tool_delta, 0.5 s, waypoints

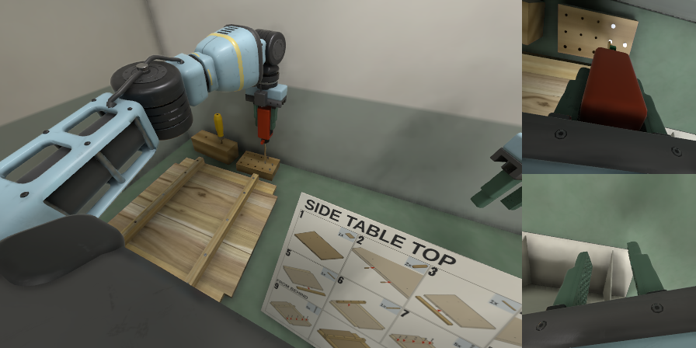R 408 265 201, 0 100 1, 100 0 -9, 40. L 14 319 549, 0 100 0, 91 0 -42, 42. Base. Head 25 45. Camera 530, 0 71 71, 100 0 0

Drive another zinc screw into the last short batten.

R500500500 L499501511499499500490 B500500500 E500500
